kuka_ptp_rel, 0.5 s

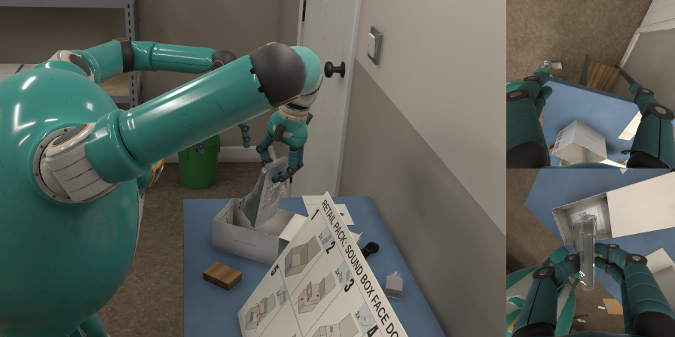R joints 127 49 -109 96 -47 64 -71, 438 -42 226, -13 19 -97, 59 -78 -23, 5, tips 0 -12 144, 12 11 146, -12 10 146. L joints 57 75 -41 108 85 -94 -135, 437 330 121, 0 -1 -100, 100 2 0, 118, tips 0 68 146, 12 -67 147, -12 -67 147. Torso joints 471. Base. Camera -21 -1126 834, 31 83 -46, 94 -33 4

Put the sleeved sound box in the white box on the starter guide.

R: PTP_REL {A1 1.35, A2 -0.58, A3 -0.65, A4 2.39, A5 2.36, A6 -2.90, A7 3.21}
R: GRIP(0.0)
L: PTP_REL {A1 0.07, A2 0.16, A3 0.14, A4 0.17, A5 0.09, A6 -0.03, A7 0.08}
